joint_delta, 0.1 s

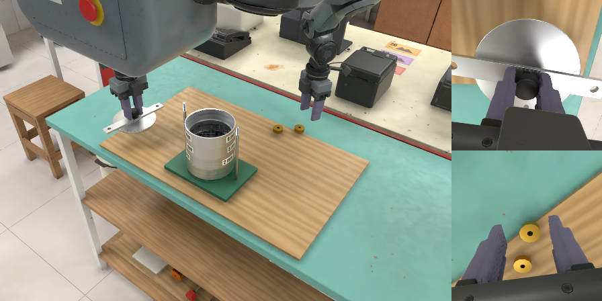R joints 75 4 -126 47 -51 12 -8, 565 -117 80, 0 0 -100, -49 -87 -1, 50. L joints 62 62 -121 124 -45 -39 40, 215 282 95, 1 0 -100, -99 15 -1, 27. Torso joints 646. Base. Camera -421 -533 791, 61 46 -64, 61 -80 1

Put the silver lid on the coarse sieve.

L548491511560406506510473 B500500500
